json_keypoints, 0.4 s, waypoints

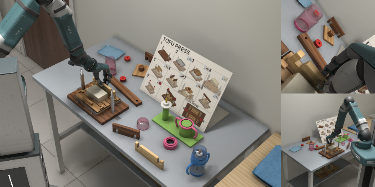R 241 -447 900, -14 -12 -98, 57 -82 2, 7, tips 15 33 125, 21 55 126, 4 55 126. Base. Camera -1294 -282 2137, 74 -17 -65, -21 -98 1
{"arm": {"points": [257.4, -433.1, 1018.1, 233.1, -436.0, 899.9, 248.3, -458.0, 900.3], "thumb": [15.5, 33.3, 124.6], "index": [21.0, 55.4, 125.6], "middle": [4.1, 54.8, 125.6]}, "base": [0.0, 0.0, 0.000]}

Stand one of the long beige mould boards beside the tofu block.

{"arm": {"points": [257.4, -432.5, 1014.5, 235.0, -438.2, 896.3, 246.4, -454.7, 896.7], "thumb": [14.7, 47.8, 120.0], "index": [20.6, 47.9, 122.4], "middle": [4.6, 47.4, 122.0]}}
